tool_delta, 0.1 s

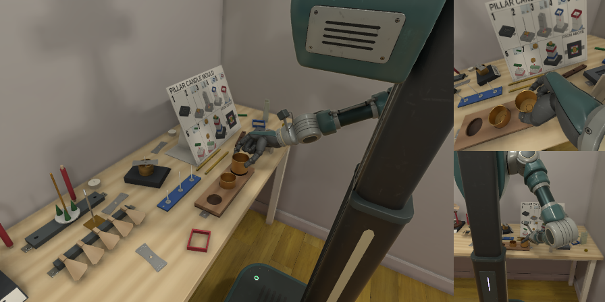R 73 466 673, -62 69 -37, -51 0 86, 33, tips 15 13 124, 15 77 125, 6 45 63, -10 43 56, -22 42 51. Base. Camera 530, 3 55 84, 100 -5 0

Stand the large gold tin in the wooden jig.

R493500507500500500485t500512499i501488498m500500500r500500500l500500500
